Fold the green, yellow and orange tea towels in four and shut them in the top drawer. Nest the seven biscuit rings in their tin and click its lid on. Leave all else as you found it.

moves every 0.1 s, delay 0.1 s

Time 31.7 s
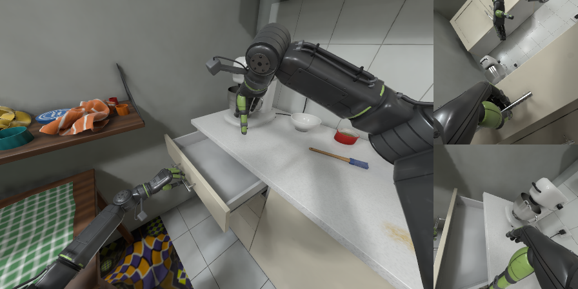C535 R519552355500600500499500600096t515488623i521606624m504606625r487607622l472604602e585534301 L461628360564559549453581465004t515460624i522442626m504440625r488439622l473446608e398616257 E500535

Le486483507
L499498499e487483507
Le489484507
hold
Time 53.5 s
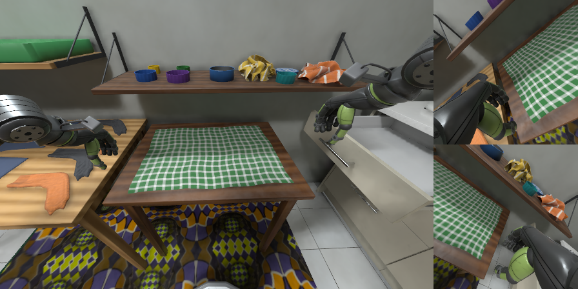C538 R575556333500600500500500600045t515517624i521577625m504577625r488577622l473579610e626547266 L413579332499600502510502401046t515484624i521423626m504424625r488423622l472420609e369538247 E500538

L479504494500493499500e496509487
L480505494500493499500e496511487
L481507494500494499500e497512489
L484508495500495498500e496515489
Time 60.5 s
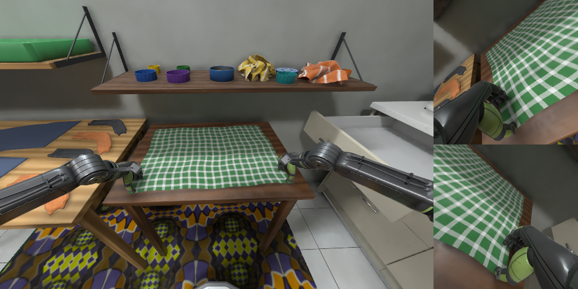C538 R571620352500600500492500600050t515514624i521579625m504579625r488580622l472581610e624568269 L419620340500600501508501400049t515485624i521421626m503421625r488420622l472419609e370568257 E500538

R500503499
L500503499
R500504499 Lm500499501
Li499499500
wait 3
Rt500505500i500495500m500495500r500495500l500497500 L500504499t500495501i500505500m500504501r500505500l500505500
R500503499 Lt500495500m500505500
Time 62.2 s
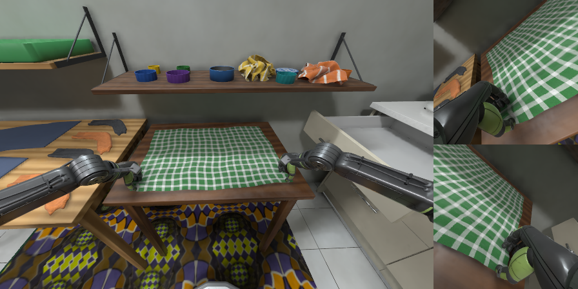C538 R571620352500600501492499600036t515518624i521569625m504569625r488566622l472573610e624568270 L419620340500600502508502400030t515477625i521432626m504431625r488433622l473432609e370568257 E500538

R500504499i500495500m500496500r500494500l500495500 Lt500494499i500507499m500505500r500505500l500505500
Ri500495500m500496500r500494500l500495500 Lt500494500i500508499m500505500r500505500l500505500
Ri500494500m500496500r500494500l500494500 Lt500495500m500505500r500505500l500505500
Ri500494500m500495500r500494500l500494500 L500503499t500496500i500505500m500504500r500505500l500505500
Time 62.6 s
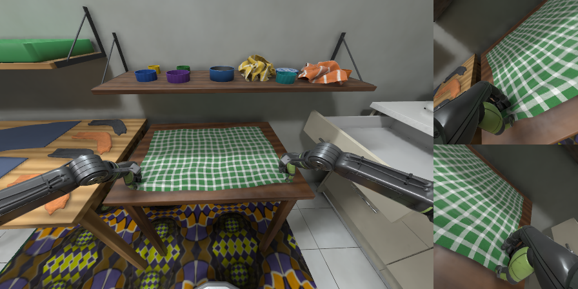C538 R571620353500600501492499600032t515517624i521564626m504564625r488558622l472567610e624568270 L419620340500600501508501400017t515471624i521439625m504438625r488440622l473438609e370568257 E500538

Ri500494500m500495500r500494500l500494500 Lt500495500i500505500m500504500r500505500l500505500
R501504498i500494500m500495500r500494500l500494500 Lt500494500i500505500m500504500r500505500l500505500
Ri500493499m500495500r500494499l500494500 Lt500494500i500506500m500505500r500505500l500505500
Ri500493499m500495500l501494500 Lt500497499i500507499m500505500r500505500l500505500
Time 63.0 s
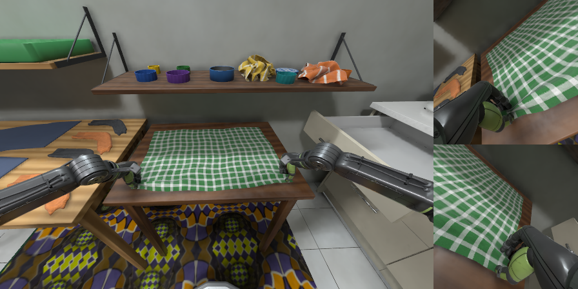C538 R571620353500600501492499600026t515517624i521558626m504559625r487551622l472559610e624568270 L419620340500600501508501400010t515468625i521444626m504442625r488446622l472444609e370568257 E500538

Ri500493499m500495500l501494499 Li500508498m500506500r500505500l500505500
Rm500495500l500494499 Lt500489497i500506498m500502499l500503500
Ri500495499m500495500l500495500 Lt502476492i499510495m500504497
Ri500496499m500496500 Lt503465486i498515493m501507496
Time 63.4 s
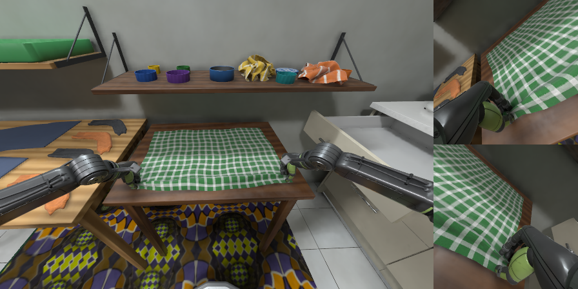C538 R571620352500600501492499600019t515518624i521551625m504552625r487547621l472552609e624568269 L419619341500600501508501400006t515469625i521450626m504446626r488452622l472450609e370568257 E500538

R500503499t500511500i500499500m500499500 Lt503465484i498517492
Rt501524495i499493497m500497498
Rt503536490i498487494m501494497 Lm500507497
Rt503534487i498484492m501491496 Li497519491m500508496r500501500l500501500
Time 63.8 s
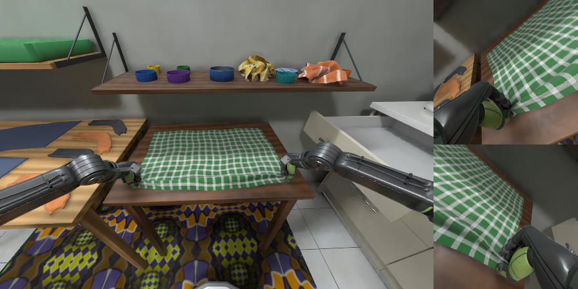C538 R571620352500600500492500600006t515526624i521547624m504548624r487547621l472549609e624568270 L419620340500600501508501400000t516462624i522448626m504446625r488452622l472450609e370568257 E500538

Rt503530488
Rt503531488m500492497 Li498520491
Ri497483491m499492496 Lm501508497
hold
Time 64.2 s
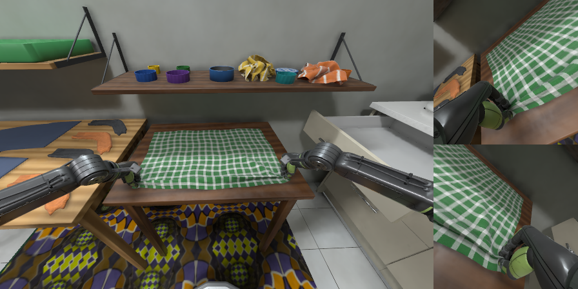C538 R571620352500600501492499600000t514534623i521546624m507546624r487547621l473549609e624568270 L419620340500600501507501400000t515462624i520448626m504446624r488453622l472451609e370568257 E500538

hold
hold
Rt504528488
hold
L499504499
hold
hold
L499503499
hold
R501503499
hold
L499504499
hold
hold
R500504499 L499503499
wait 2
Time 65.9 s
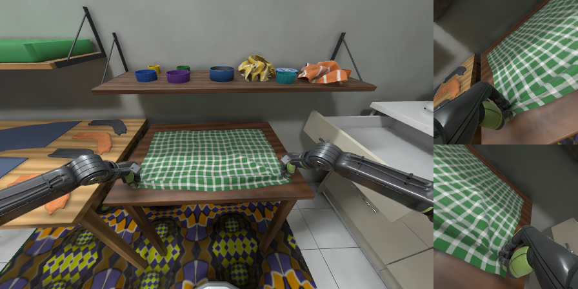C538 R571620352500600501492499600000t514534623i521547624m506546625r487547621l473549609e624568270 L419620340500600501508501400000t516462624i521448626m504446624r488453622l472451609e370568257 E500538

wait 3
R500501498 L499501498
R500498497 L499498497
R501495496 L499494496t504468484
R501490495 L500490495
R501487495 L500487494
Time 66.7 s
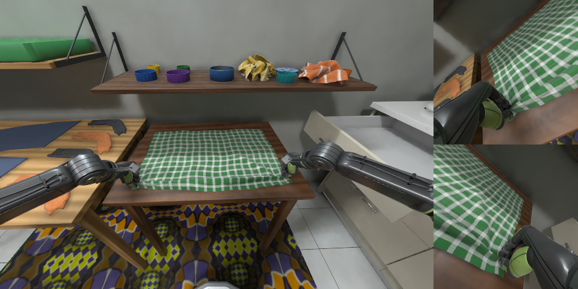C538 R571618351500600500492500600000t514535623i521547624m506546625r487547621l473549609e624567269 L419618339500600500508500400000t516462624i521448626m504446625r488453622l472451609e370568256 E500538

R501486494 L500486494
R501486494 L500486495
R500486495 L500487495
R500487495 L500488495
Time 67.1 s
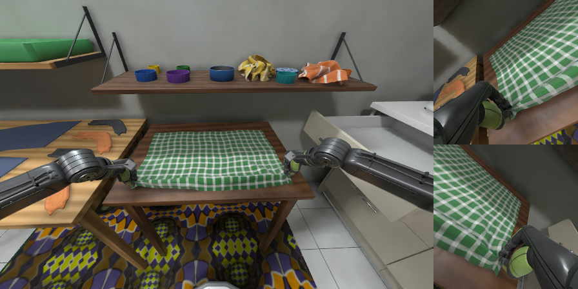C538 R571613349500600500492500600000t514535623i521547624m506546625r487547621l473549609e625566267 L419613337500600501508501400000t516462624i521448626m504446625r488453622l472451609e369566254 E500538

R500489496 L500488495
R500491496 L500490496
R501493497 L500493497
R501496498 L500496498
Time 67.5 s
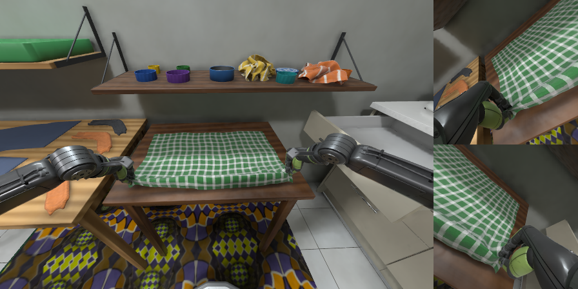C538 R571609347500600500492500600000t514535623i521547624m506546625r487547621l473549609e626564266 L419609335500600501508500400000t516462624i521448626m504446625r488453622l472451609e369565253 E500538

hold
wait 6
R500496497 L500497498
R500494493 L500494495
R500491490500501500500 L500490492
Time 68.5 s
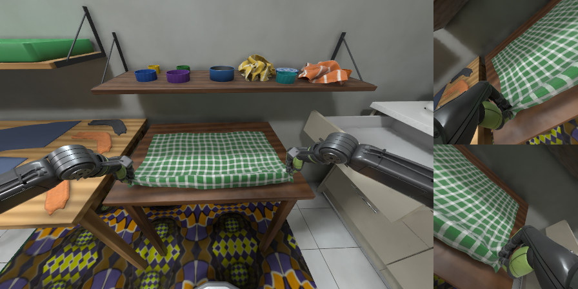C538 R571608347500600500492500600000t514535623i521547624m506546625r487547621l473549609e626564266 L419608335500600500508500400000t516462624i521448626m504446625r488453622l472451609e369564253 E500538

R500489487 L501489490
R501487485 L500488489500501500500
R501486484500501501500 L500486489
R500486484 L501486489
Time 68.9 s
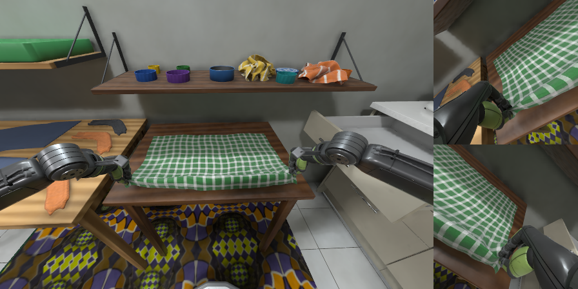C538 R571604342500600500493500600000t514535623i521547624m506546625r487547621l473549609e628562263 L419604331500600501507501400000t516462624i521448626m504446625r488453622l472451609e368562250 E500538

R500487485500501500500 L501486489
R500487485 L501487488499501500500
R500486485 L500487489
R500486485499501500500 L500486489500501500500
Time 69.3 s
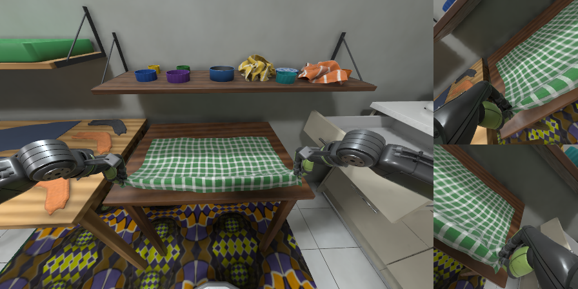C538 R571599336500600500494500600000t514535623i521547624m506546625r487547621l473549609e630560259 L420599327500600501507501400000t516462624i521448626m504446625r488453622l472451609e367560247 E500538

R501486485 L501486489500501500500
R500486485 L501486489
R500485486500501500500 L500485490
R501484487 L500484491500501500500
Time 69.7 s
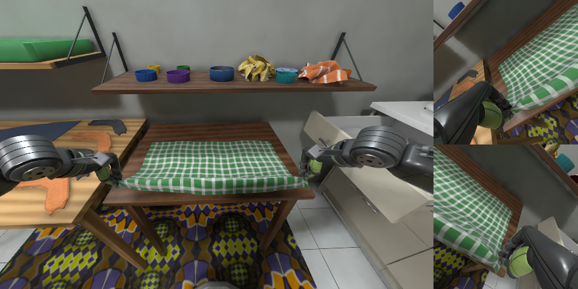C538 R572592329500600500495500600000t514535623i521547624m506546625r487547621l473549609e631558255 L420592322500600500505500400000t516462624i521448626m504446625r488453622l472451609e366558244 E500538

R500484489 L500484491
R500483489 L500483492
R500483489 L501483492499501500500
R501483490500501500500 L501482493
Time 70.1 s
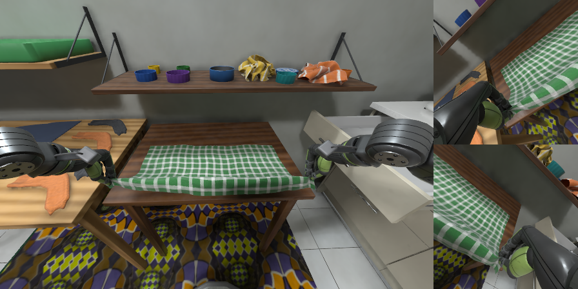C538 R572587324500600500496500600000t514535623i521547624m506546625r487547621l473549609e631557253 L420587318500600500504500400000t516462624i521448626m504446625r488453622l472451609e366557242 E500538

R501483490 L500483493
R500484491 L500484493
R500486492 L500486494
R500488494 L501488495500501500500
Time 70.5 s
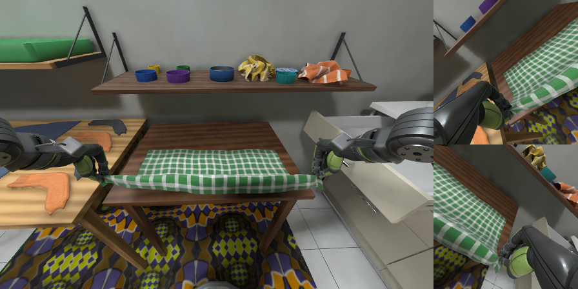C538 R572579319500600500497500600000t514535623i521547624m506546625r487547621l473549609e632555251 L420579314500600500504500400000t516462624i521448626m504446625r488453622l472451609e366556242 E500538

R500491495 L501491497
L500495498
hold
hold
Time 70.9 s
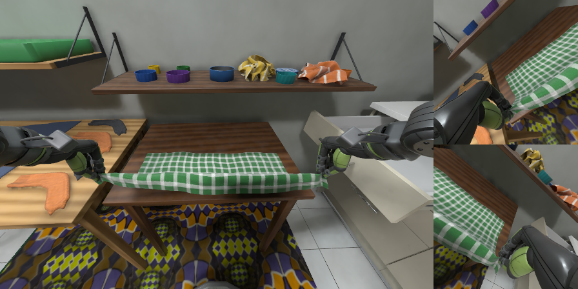C538 R572575317500600500497500600000t514535623i521547624m506546625r487547621l473549609e632554251 L420575313500600500503500400000t516462624i521448626m504446625r488453622l472451609e366555243 E500538

hold
R500499500
hold
L500500501
hold
L500500501
hold
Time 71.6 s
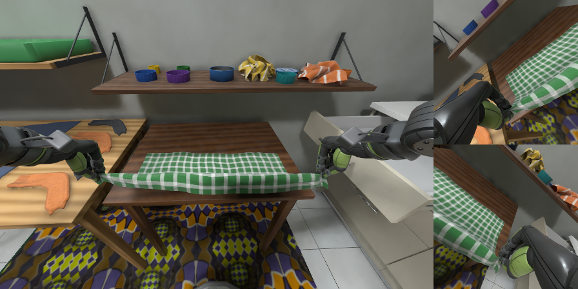C538 R572575317500600500497500600000t514535623i521547624m506546625r487547621l473549609e632554251 L420575313500600500503500400000t516462624i521448626m504446625r488453622l472451609e366555243 E500538

hold
R500500503 L500500503
R500502507499501500500 L499501507
R499503510 L498502512499500500500
R499504513e497498508 L498502515
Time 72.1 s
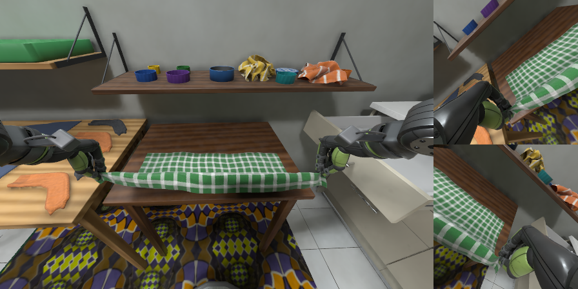C538 R572575318500600499498501600000t514535623i521547624m506546625r487547621l473549609e631555253 L420576315500600500503500400000t516462624i521448626m504446625r488453622l472451609e366556244 E500538

R499504515499500500500 L498502517499500500500
R498503516 L498503517499501500500
R498504516498501500500 L498503518499501500500
R498504516 L498503518499500500500
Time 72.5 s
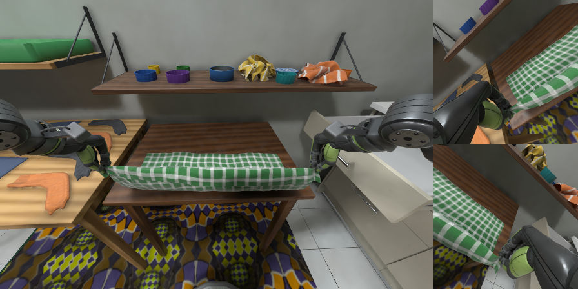C538 R571577324500600498498502600000t514535623i521547624m506546625r487547621l473549609e630554257 L419577321500600498502498400000t516462624i521448626m504446625r488453622l472451609e367557249 E500538

R499505516499501500500 L498503518499500500500e504501515
R499505515499500500500 L498504518499500500500e503500512
R499505515498500500500 L499503517499501500500
R499505515 L499504517498500500500
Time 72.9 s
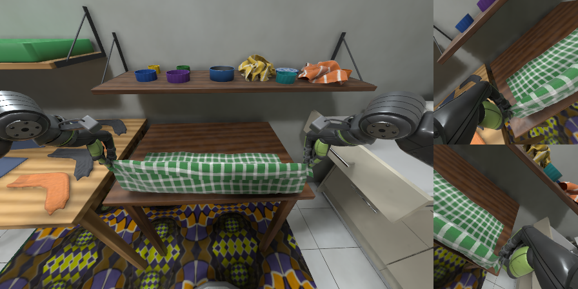C538 R570579331500600495499505600000t514535623i521547624m506546625r487547621l473549609e628555263 L418579329500600496502496400000t516462624i521448626m504446625r488453622l472451609e369558255 E500538

R499506515498500500500 L499505517498500500500
R500506516498500500500 L499506517498500500500
R500506516498500500500 L499506517498500500500
R499506515498500500500 L499506516498500500500
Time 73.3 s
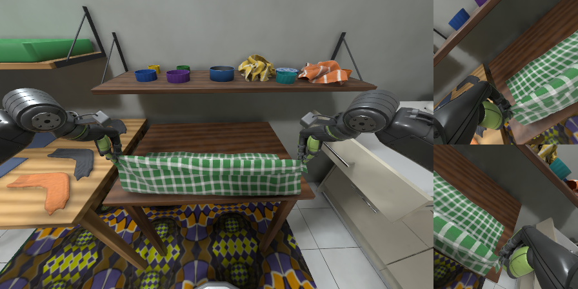C538 R570582338500600492499508600000t514535623i521547624m506546625r487547621l473549609e625556269 L418581337500600492501492400000t516462624i521448626m504446625r488453622l472451609e371560262 E500538

R500506514498500500500 L499506516498500500500
R500506514498501500500 L499506516498500500500
R500507515498500500500 L499506516498500500500
R500507515498500500500 L500507516498500500500
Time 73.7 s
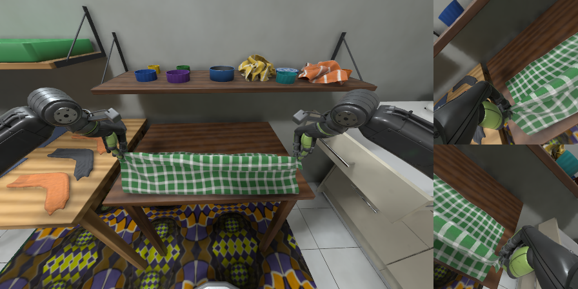C538 R570585344500599488500512599000t514535623i521547624m506546625r487547621l473549609e622557274 L417584344500599488501488401000t516462624i521448626m504446625r488453622l472451609e374561268 E500538

R500506515498500500500 L500507515498500500500
R500507514498500500500 L500507515498500500500
R500508514498500500500 L499508515498500500500
R500508514497500499500 L499509515498500500500
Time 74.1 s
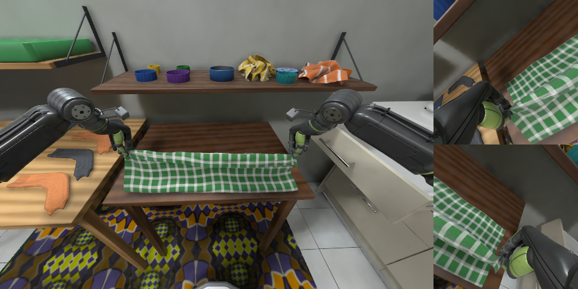C538 R569588350500599485499515599000t514535623i521547624m506546625r487547621l473549609e619558279 L417587350501599485501485401000t516462624i521448626m504446625r488453622l472451609e378563274 E500538

R500508513497500500500 L499509515498500500500
R500509513498500500500e492500510 L500509515497500500500
R500510513498500500500e491499511 L500510514497500501500
R500509513498500500500 L500510513498500501500
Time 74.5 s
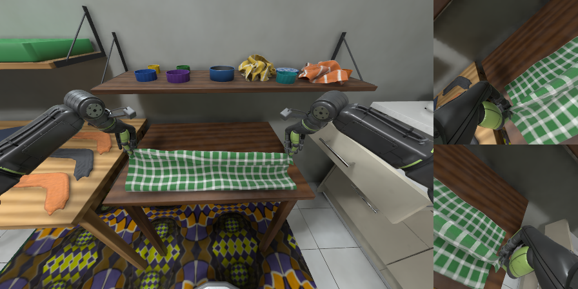C538 R569593357500598480499520598000t514535623i521547624m506546625r487547621l473549609e615559283 L417592358501598480501480402000t516462624i521448626m504446625r488453622l472451609e382564279 E500538

R500510512498500500500 L499511512498500500500
R500511511498500500500 L499511512498500500500
R500512511498500500500 L499512512498500500500
R500512511497500500500 L500513512498500500500
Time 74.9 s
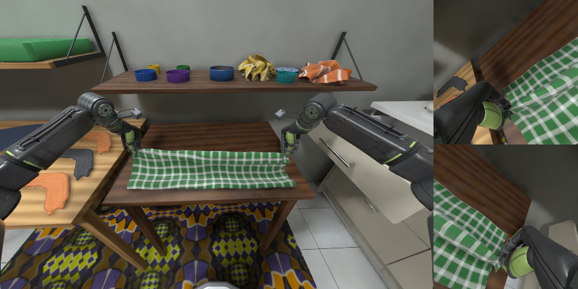C538 R569598363500597476499524597000t514535623i521547624m506546625r487547621l473549609e611560287 L417597363500597476501476403000t516462624i521448626m504446625r488453622l472451609e386565284 E500538

R500513510497500500500 L500513512498500500500
R500513510498500500500 L500513511498500500500
R500513510498500500500 L500513510497500500500
R500512509498500500500 L500513510
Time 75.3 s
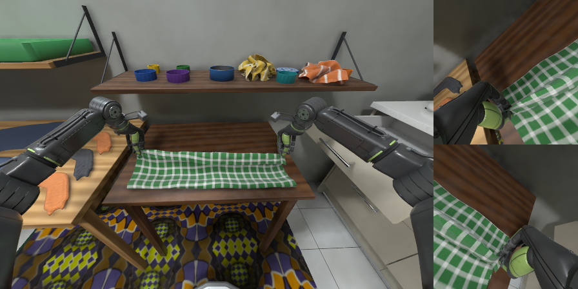C538 R569604367500596472499528596000t514535623i521547624m506546625r487547621l473549609e607562291 L417603369501596473501473404000t516462624i521448626m504446625r488453622l472451609e390567288 E500538

R501513509498500499500 L499513511498499500500
R500513509498500499500 L499513510498500500500
R500512509498500500500 L500512509498500501500
R500510508498500500500 L500511508498500501500
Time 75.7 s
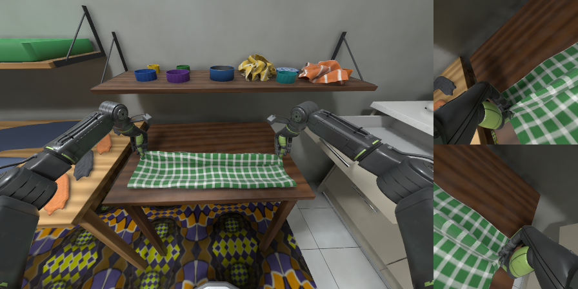C538 R569610372500595468499532595000t514535623i521547624m506546625r487547621l473549609e602564295 L417609373501595469501469405000t516462624i521448626m504446625r488453622l472451609e395568293 E500538

R500508506 L500508507
R501506504499500500500 L499505505499500500500
hold
hold
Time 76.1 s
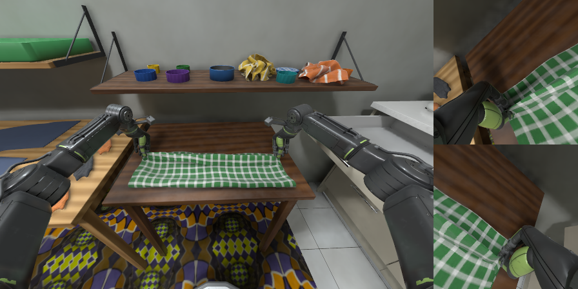C538 R569614375500594466499534594000t514535623i521547624m506546625r487547621l473549609e598565297 L417614377500594466501466406000t516461624i521448626m504446625r488453622l472451609e400569296 E500538

L500499499
L500499499
R500499499
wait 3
R500503499t504526490i497484492r500501501l500501500 L500502499t503469485r500499500l500499500e500497500
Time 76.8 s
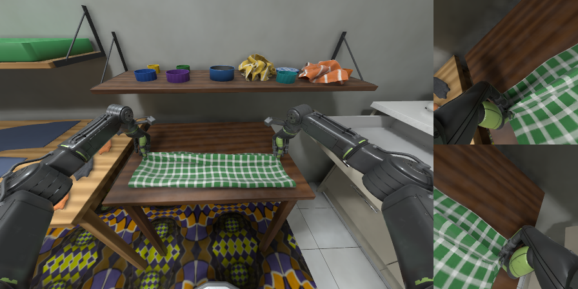C538 R569614375500594466499534594000t514535623i521547624m506546625r487547621l473549609e598565298 L417614377500594466501466406000t516461624i521448626m504446625r488453622l472451609e400569296 E500538

R500506499t502514495i499497498m498503499r499510502l497509502 L500506499t502483493i500507497m500497500r499491502l496491502e500498500
Rt501489502i501526504m498524503r498528503l497524503 Lt500512501i501483501m499480502r498473503l498479503e501501500
R501501499t500470502i500537502m499536502r498535500l499535500 Lt499533501i500465500m500468501r498465500l499464500
Rt500467502i500536500m499535500r500530498 Lt499539501i499469500m500474500r500468498l502473499
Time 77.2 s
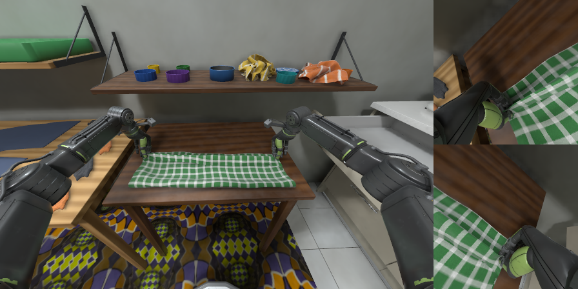C538 R569616375500594466499534594002t515536622i522553626m505554625r486559624l470559612e598566298 L417616377500594466501466406003t516460623i521444626m504440626r487442624l469441612e400569296 E500538

R500499499i499518498r502516498l501516497 L501499499t499524499i499481498m500485499r502482497l501484497
Rt500493499i499509498m499509498r502508499l503508498 Lt500508499i500492498m500493499l502491497
Ri499506499 Lr501498499
Rl502503499 Lr500499500
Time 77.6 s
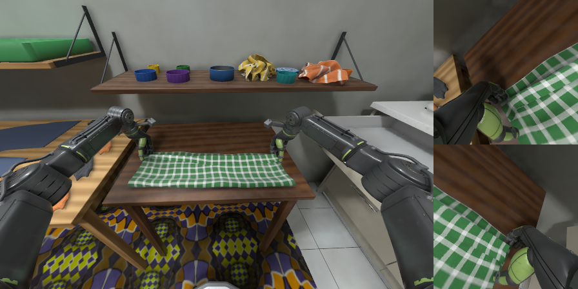C538 R569616375500594466499534594067t515505625i521586626m504588625r487588622l471588610e598566298 L417616377500594466501466406068t515496624i521413626m504412626r487411622l472414610e400569296 E500538

Ri500504499
hold
hold
hold
Ri500502500 Li501498501
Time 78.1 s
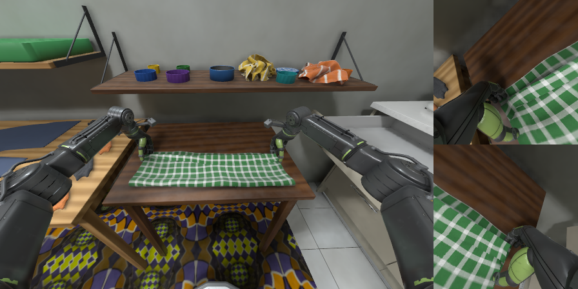C538 R569616375500594466499534594070t515505624i521590625m504589625r487590622l473591609e598566298 L417616377500594466501466406070t515496625i521411625m504411625r488410622l473411609e400569296 E500538

hold
Rm501500500
hold
Ri500501500 Li500498499
Ri500501501
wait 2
Ri500501500
hold
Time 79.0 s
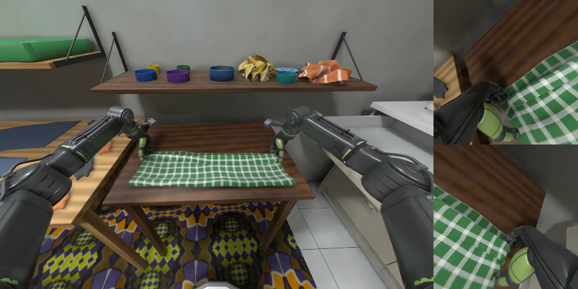C538 R569616375500594466499534594070t515505624i521589626m505589625r487590622l473591609e598566298 L417616377500594466501466406070t515496625i521411625m504411625r488410622l473411609e400569296 E500538

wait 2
L500498499501500500500
Ri501501499 L500497498502500500500i499498500
L500496498503500500500
L501494499504500500500i500501500
L501493499504500500500
